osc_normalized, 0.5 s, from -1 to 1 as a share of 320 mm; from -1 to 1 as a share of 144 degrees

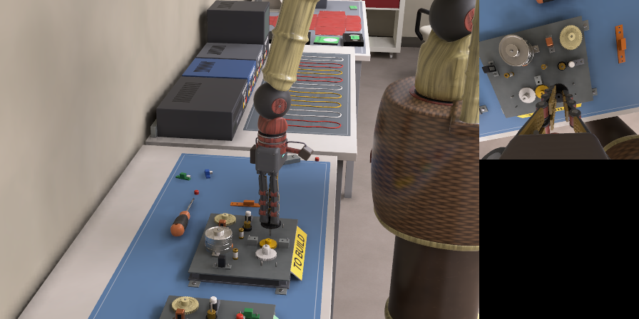R 383 305 84, -1 0 -100, 2 -100 0, 14. Base. Camera -23 1661 847, 31 -86 -41, -94 -34 0

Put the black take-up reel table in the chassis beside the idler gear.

[-0.001, 0.000, -0.016, 0.000, 0.000, 0.000, 0.88, 0.000, 0.000, 0.000]
